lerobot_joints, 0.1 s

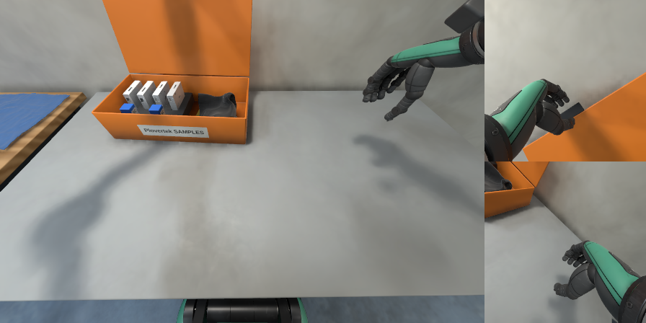R joints 90 82 -54 122 80 -78 31, 504 -299 162, -1 0 -100, 99 14 -1, 52, tips 14 14 124, 21 80 125, 4 80 125, -13 81 121, -28 83 109. L joints 112 33 -69 72 40 -50 42, 795 166 354, 67 -3 -75, -74 6 -67, 33, tips 15 -23 124, 21 -71 125, 4 -71 125, -13 -72 122, -28 -73 109. Torso joints 143. Base. Head 0 38. Camera 197 0 369, 60 0 -80, 0 -100 0
{"right_j1.pos": 90.5, "right_j2.pos": 81.9, "right_j3.pos": -54.4, "right_j4.pos": 121.7, "right_j5.pos": 80.5, "right_j6.pos": -77.9, "right_j7.pos": 31.4, "right_grip.pos": 54, "right_thumb_x.pos": 14.4, "right_thumb_y.pos": 13.6, "right_thumb_z.pos": 124.3, "right_index_x.pos": 21.1, "right_index_y.pos": 80.3, "right_index_z.pos": 125.3, "right_middle_x.pos": 3.8, "right_middle_y.pos": 80.2, "right_middle_z.pos": 125.3, "right_ring_x.pos": -12.7, "right_ring_y.pos": 80.7, "right_ring_z.pos": 121.3, "right_little_x.pos": -28.0, "right_little_y.pos": 82.9, "right_little_z.pos": 109.5, "left_j1.pos": 112.4, "left_j2.pos": 33.4, "left_j3.pos": -69.2, "left_j4.pos": 71.9, "left_j5.pos": 40.3, "left_j6.pos": -50.4, "left_j7.pos": 42.0, "left_grip.pos": 35, "left_thumb_x.pos": 14.7, "left_thumb_y.pos": -22.6, "left_thumb_z.pos": 124.5, "left_index_x.pos": 21.1, "left_index_y.pos": -71.2, "left_index_z.pos": 125.4, "left_middle_x.pos": 3.8, "left_middle_y.pos": -70.8, "left_middle_z.pos": 125.5, "left_ring_x.pos": -12.8, "left_ring_y.pos": -71.8, "left_ring_z.pos": 121.8, "left_little_x.pos": -27.8, "left_little_y.pos": -73.2, "left_little_z.pos": 109.3, "t1.pos": 142.6, "forward.pos": 0.0, "left.pos": 0.0, "turn_left.pos": 0.0, "pan.pos": 0.0, "tilt.pos": 38.1}

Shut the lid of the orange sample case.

{"right_j1.pos": 90.4, "right_j2.pos": 81.9, "right_j3.pos": -54.4, "right_j4.pos": 121.6, "right_j5.pos": 80.5, "right_j6.pos": -77.9, "right_j7.pos": 31.4, "right_grip.pos": 54, "right_thumb_x.pos": 14.5, "right_thumb_y.pos": 13.4, "right_thumb_z.pos": 124.3, "right_index_x.pos": 21.0, "right_index_y.pos": 80.5, "right_index_z.pos": 125.3, "right_middle_x.pos": 3.8, "right_middle_y.pos": 80.7, "right_middle_z.pos": 125.3, "right_ring_x.pos": -12.7, "right_ring_y.pos": 80.9, "right_ring_z.pos": 121.3, "right_little_x.pos": -27.9, "right_little_y.pos": 82.8, "right_little_z.pos": 109.5, "left_j1.pos": 112.3, "left_j2.pos": 32.9, "left_j3.pos": -69.2, "left_j4.pos": 71.8, "left_j5.pos": 39.9, "left_j6.pos": -50.5, "left_j7.pos": 42.4, "left_grip.pos": 35, "left_thumb_x.pos": 14.9, "left_thumb_y.pos": -22.7, "left_thumb_z.pos": 124.5, "left_index_x.pos": 21.1, "left_index_y.pos": -70.7, "left_index_z.pos": 125.3, "left_middle_x.pos": 3.8, "left_middle_y.pos": -70.4, "left_middle_z.pos": 125.4, "left_ring_x.pos": -12.7, "left_ring_y.pos": -71.4, "left_ring_z.pos": 121.7, "left_little_x.pos": -27.8, "left_little_y.pos": -73.0, "left_little_z.pos": 109.3, "t1.pos": 142.6, "forward.pos": 0.0, "left.pos": 0.1, "turn_left.pos": 0.0, "pan.pos": 0.1, "tilt.pos": 38.1}
